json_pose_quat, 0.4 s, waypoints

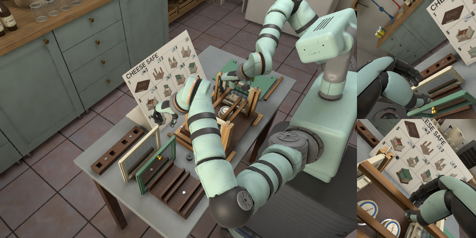R 405 53 209, 0 0 -100, 100 -1 0, 9, tips 13 27 104, 20 49 106, 6 49 105. L 457 357 278, 0 0 -100, -96 -28 0, 26, tips 12 -20 105, 20 -59 106, 6 -58 105. Base. Camera 99 760 917, 40 -52 -76, -80 -60 0
{"right": {"position": [0.405, 0.053, 0.209], "rotation": [0.000, 0.711, 0.703, 0.000], "gripper": 0.009, "thumb": [0.013, 0.027, 0.104], "index": [0.020, 0.049, 0.106], "middle": [0.006, 0.049, 0.105]}, "left": {"position": [0.457, 0.357, 0.278], "rotation": [0.001, 0.800, -0.600, 0.000], "gripper": 0.026, "thumb": [0.012, -0.020, 0.105], "index": [0.020, -0.059, 0.106], "middle": [0.006, -0.058, 0.105]}, "base": [0.000, 0.000, 0.000]}

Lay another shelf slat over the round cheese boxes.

{"right": {"position": [0.406, 0.052, 0.167], "rotation": [0.003, 0.716, 0.698, 0.012], "gripper": 0.000, "thumb": [0.014, 0.039, 0.100], "index": [0.019, 0.043, 0.103], "middle": [0.005, 0.043, 0.103]}, "left": {"thumb": [0.012, -0.019, 0.105]}}
